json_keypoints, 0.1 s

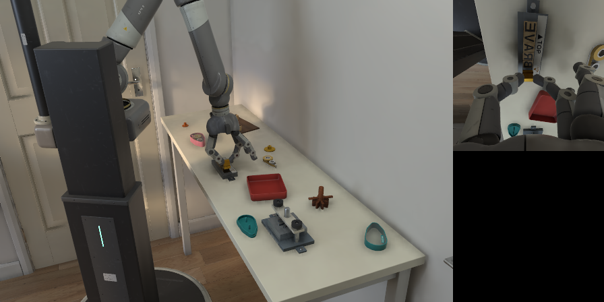R 152 -361 72, 3 -5 -100, 50 -86 6, 15, tips 0 -20 175, 30 95 176, 0 18 178, -30 95 176. Base. Camera -1171 -641 749, 88 19 -43, 18 -98 -5
{"arm": {"points": [149.2, -354.7, 192.0, 143.3, -345.8, 71.2, 161.1, -376.1, 73.2], "thumb": [0.0, -20.2, 175.1], "index": [30.3, 95.1, 176.4], "middle": [0.0, 18.2, 177.6], "ring": [-30.3, 94.9, 176.2]}, "base": [0.0, 0.0, 0.000]}

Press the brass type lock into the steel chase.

{"arm": {"points": [149.3, -354.8, 187.6, 147.3, -352.2, 67.3, 157.1, -369.8, 68.4], "thumb": [0.0, 1.6, 164.9], "index": [30.3, 95.0, 176.5], "middle": [0.0, -15.2, 160.2], "ring": [-30.3, 95.2, 175.5]}, "base": [-0.1, 0.0, 0.000]}
